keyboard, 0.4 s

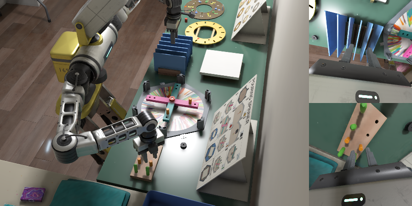R -73 1155 868, 0 100 0, 88 0 48, 31. L 48 1044 1506, 0 100 0, -28 0 -96, 41. Base. Camera 1227, -3 70 71, 100 5 0

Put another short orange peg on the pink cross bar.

R> d1 f22
